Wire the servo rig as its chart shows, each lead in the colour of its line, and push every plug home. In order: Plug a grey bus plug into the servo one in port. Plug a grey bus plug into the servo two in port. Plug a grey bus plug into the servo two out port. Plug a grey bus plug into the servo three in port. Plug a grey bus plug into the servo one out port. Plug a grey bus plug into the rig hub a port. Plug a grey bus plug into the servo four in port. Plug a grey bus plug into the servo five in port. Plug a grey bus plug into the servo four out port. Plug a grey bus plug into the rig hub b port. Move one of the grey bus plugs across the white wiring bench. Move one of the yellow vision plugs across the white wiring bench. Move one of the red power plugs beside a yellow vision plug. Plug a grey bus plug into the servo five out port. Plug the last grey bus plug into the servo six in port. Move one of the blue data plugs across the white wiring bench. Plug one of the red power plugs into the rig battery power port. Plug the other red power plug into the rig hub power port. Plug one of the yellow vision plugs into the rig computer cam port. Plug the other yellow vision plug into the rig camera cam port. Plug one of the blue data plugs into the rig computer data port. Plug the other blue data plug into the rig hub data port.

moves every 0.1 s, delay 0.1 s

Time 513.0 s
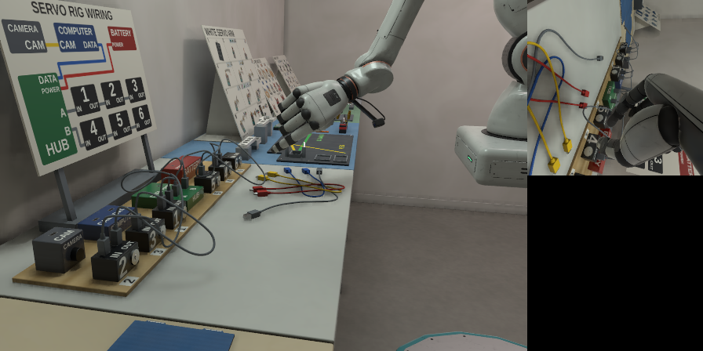C516 R509562529428562531458496409005t530545677i530590678m508553598r486552585l470552579e611428528

R492518506502506497500
R496510502501503498500
hold
hold
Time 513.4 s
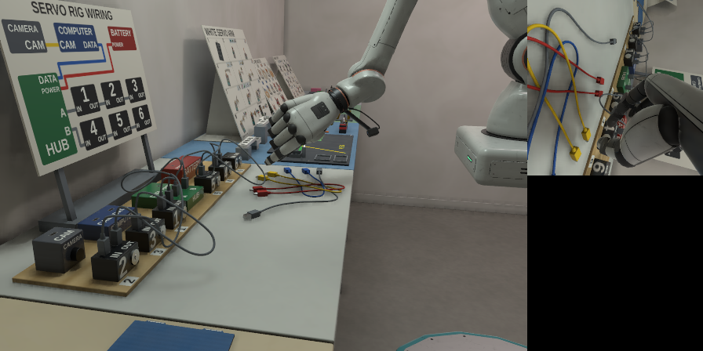C516 R507569532433564538451500413005t530545677i530590678m508553598r486552585l470552579e606430528

hold
Ri500498500
hold
Ri500497500
Ri500497500
Ri500498500
hold
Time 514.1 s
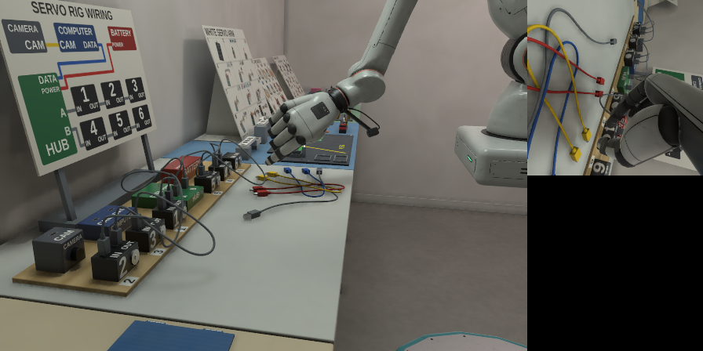C516 R507568532433564538451500413003t530545677i530586678m508553598r486552585l470552579e606430528

hold
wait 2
R496508502502501505500
R493516504503501509500
R492520505505501510500
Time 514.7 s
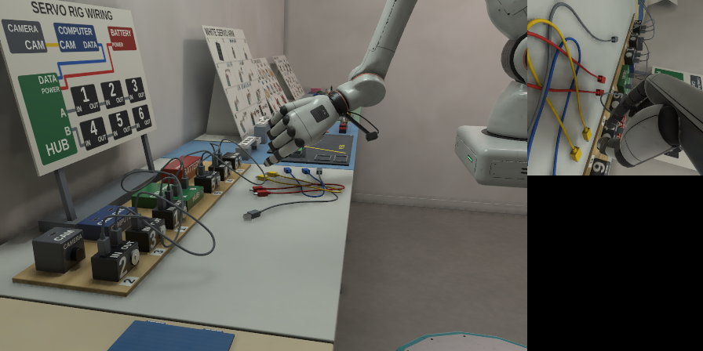C516 R505572533430559539451499413003t530545677i530586678m508553598r486552585l470552579e601434529

R493518504506501509500
R496518502505501506500
R499517501
R501510500501500501500
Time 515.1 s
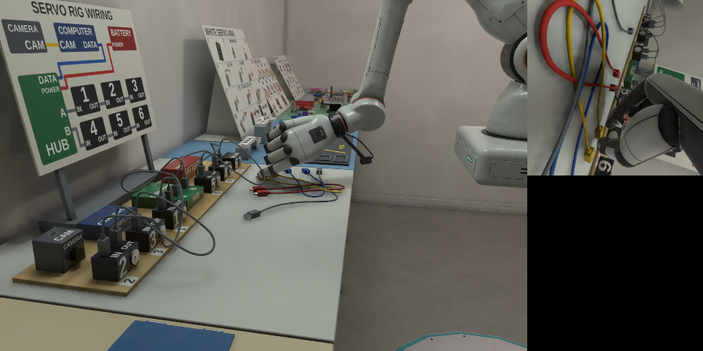C516 R502578535425550544449500414003t530545677i530586678m508553598r486552585l470552579e592441530

hold
hold
hold
hold
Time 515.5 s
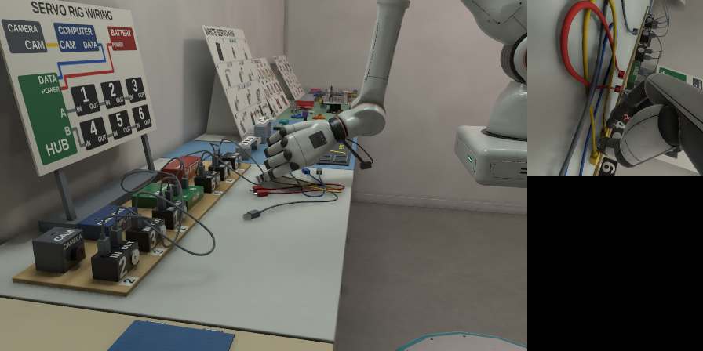C516 R502580534425550544449500414003t530545677i530586678m508553598r486552585l470552579e589443531

hold
R501500500
R501501500
R501502500
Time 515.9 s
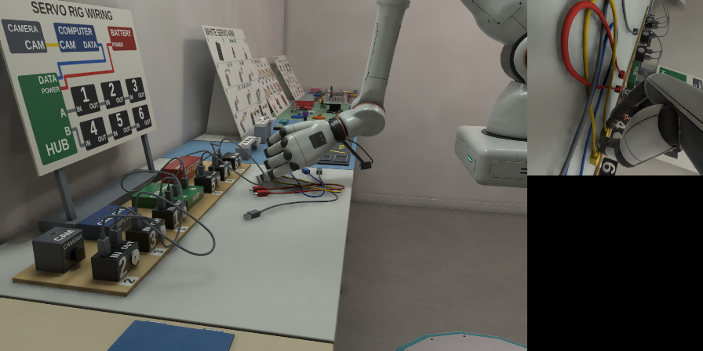C516 R502580534425550544449500414003t529545677i530586678m508553598r486552585l470552579e589444531

R501499500
Rt501501500
hold
hold
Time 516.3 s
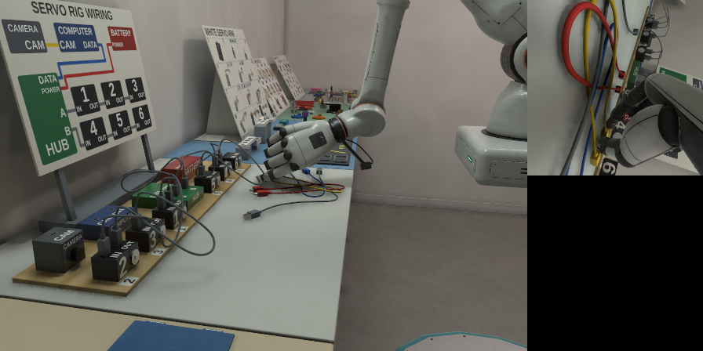C516 R502580534425550544449500414003t529545677i530586678m508553598r486552585l470552579e589444531

Rt501501499
hold
Rt500500499i501498500
R501499501t501499500i501495498
Rt500502501i500498499
Rt499510498i499498500
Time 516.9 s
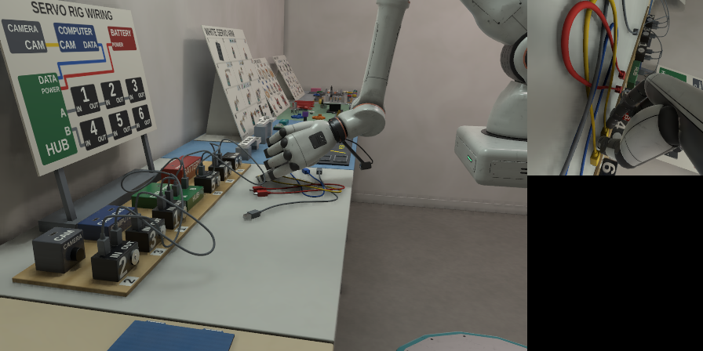C516 R502580534425550544449500414001t530546676i530584678m508553598r486552585l470552579e589444531

Rt499499500i500495498
Rt499503500i501495498
Rt501512497i500495499
Rt502514496i500499501
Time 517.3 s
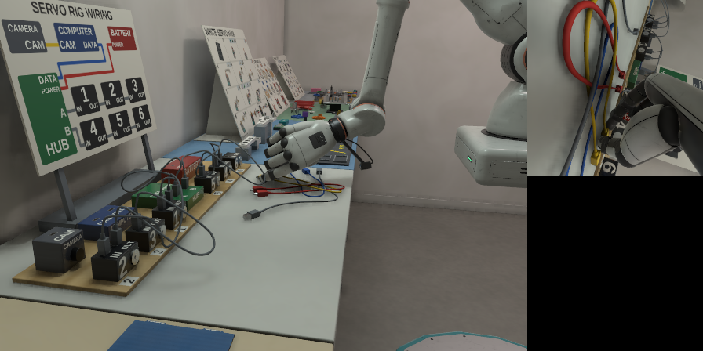C516 R502580535425550544449500414000t528547677i531581676m508553598r486552585l470552579e589444531

Rt502511496i500497500
Rt502506497i500494498
Rt501505498
Ri499493497
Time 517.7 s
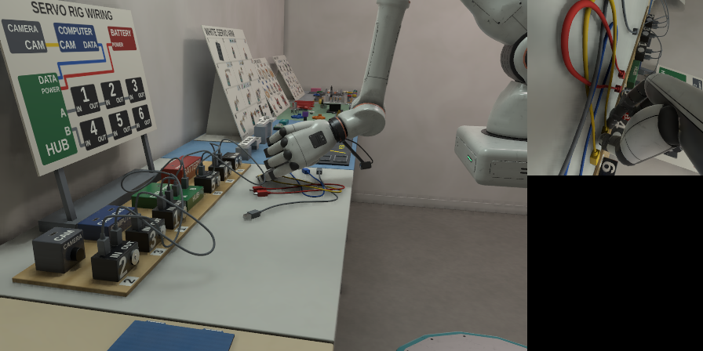C516 R502580535425550544449500414000t530552675i531584678m508553598r486552585l470552579e589444531

hold
hold
R502500501495500503500
R502501502491500506500
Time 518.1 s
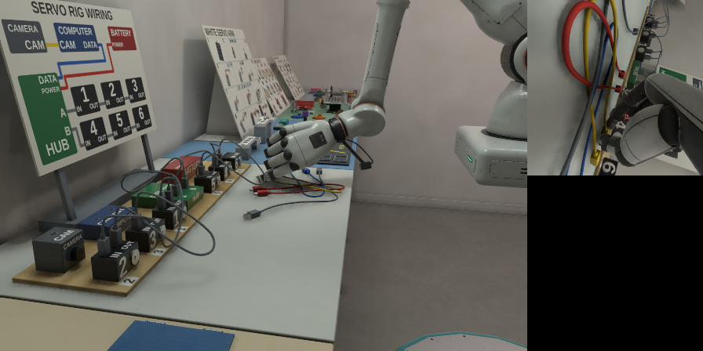C516 R502580535425550544449500414000t530551675i531584678m508553598r486552585l470552579e589444531

hold
R501501501498500502500t503506498
Rt506504499
hold
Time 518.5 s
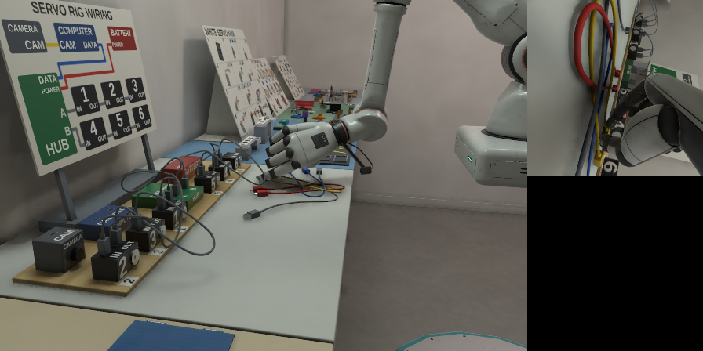C516 R502581535422549540450490414000t527551675i531584677m508553598r486552585l470552579e587447534

hold
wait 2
Rt506503499
hold
R501499500500500500500
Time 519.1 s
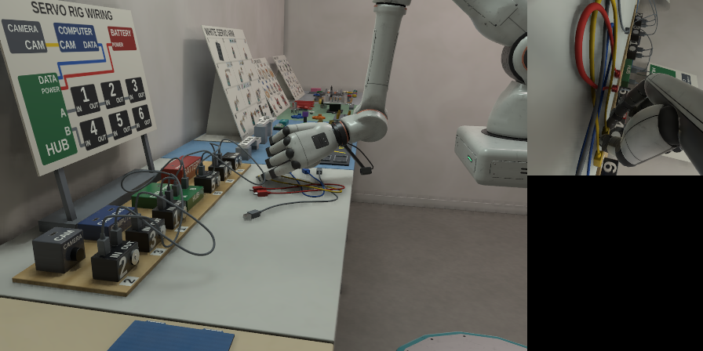C516 R502580535422549540450490414000t528551676i531584677m508553598r486552585l470552579e587447534

hold
hold
hold
hold
R501501500499500500500
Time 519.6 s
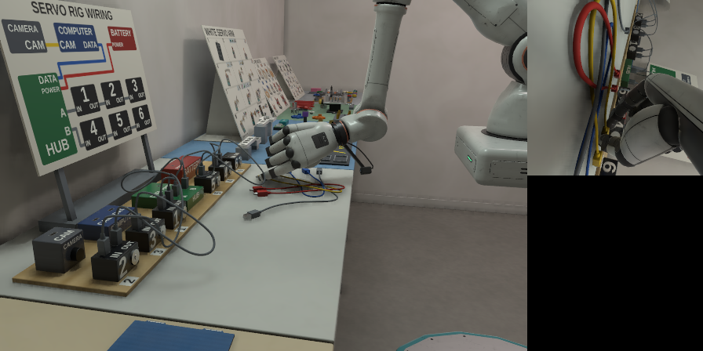C516 R502580535422548540450490414000t529551676i531583677m508553598r486552585l470552579e587446534

R501502500
R501502501499500499500t505504499
Rt505503499
hold
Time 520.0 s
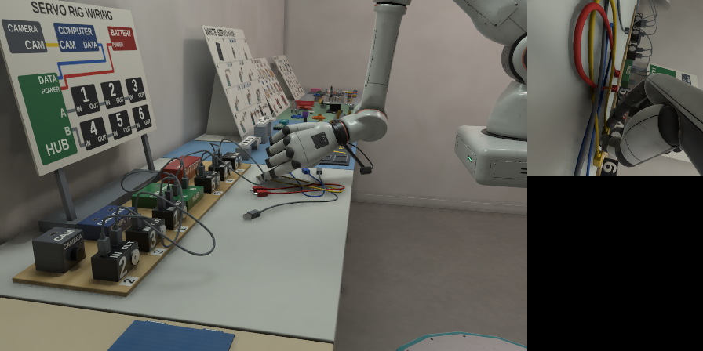C516 R502580535422549540450490414000t528551676i531583677m508553598r486552585l470552579e587447534

hold
R502489500499500500500
R504476498499499501500
R512470494498494502500t501503499i500496499
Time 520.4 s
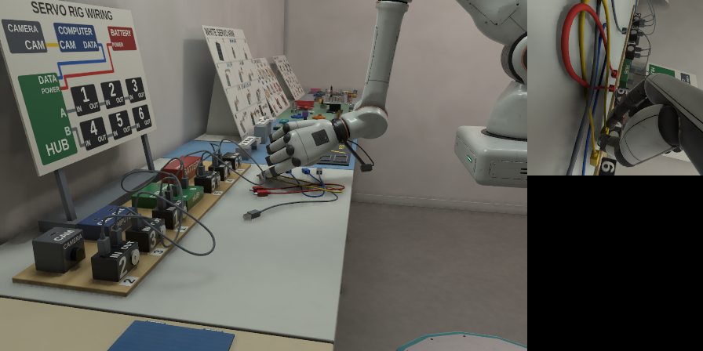C516 R503576534422549539450489414000t533549676i530583677m508553598r486552585l470552579e591443533

R520473489498490502500t497504499
R523477484497487502500t495504499
R522481479497484502500t494505499
R519487475497483502500
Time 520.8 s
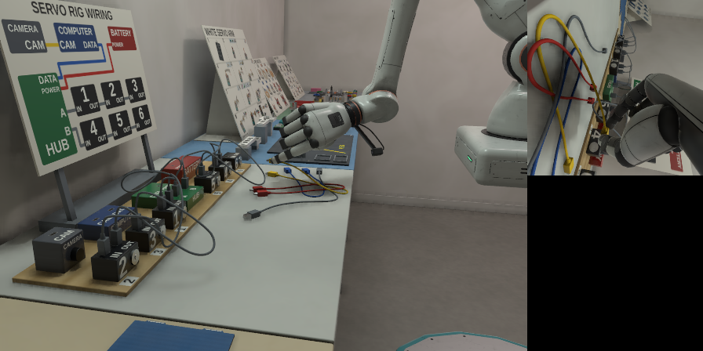C516 R512565527415548522468485407000t528550676i531583677m508553598r486552585l470552579e601435536

R514493474497483502500t500504499
R511495473497482502500
R510496474497482501500
R509497475498482501500
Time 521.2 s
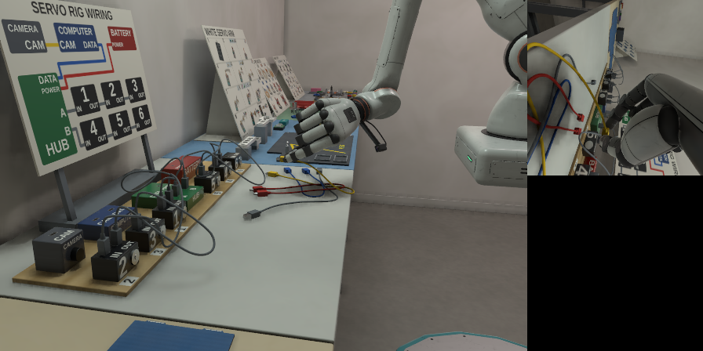C516 R517563514412547497493481402000t527550676i531583677m508553598r486552585l470552579e601436538

R508498476498482501500
R508500476498482501500
R507502477499483501500
R507504477500482500500
